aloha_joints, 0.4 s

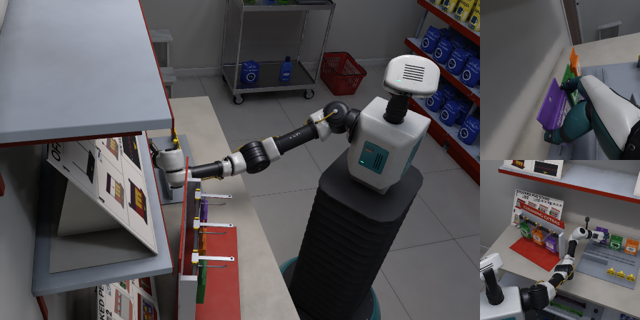R joints 52 34 41 -34 -64 136, 571 -722 139, 63 -51 -59, -63 -77 0, 81, tips 14 0 124, 24 96 126, 6 96 125, -10 40 59, -21 39 53. Torso joints 316. Base. Camera 1327 268 1226, -64 -42 -65, -61 79 10
[0.911, 0.587, 0.716, -0.600, -1.118, 2.366, 0.84, 0.014, 0.000, 0.124, 0.024, 0.096, 0.126, 0.006, 0.096, 0.125, -0.010, 0.040, 0.059, -0.021, 0.039, 0.053, 0.316, 0.000, 0.000, 0.000]

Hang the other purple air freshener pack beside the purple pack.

[0.615, 0.720, 1.254, -0.326, -1.354, 2.301, 0.69, 0.015, 0.013, 0.125, 0.024, 0.090, 0.126, 0.006, 0.091, 0.126, -0.010, 0.041, 0.057, -0.021, 0.040, 0.051, 0.316, 0.000, 0.000, 0.000]
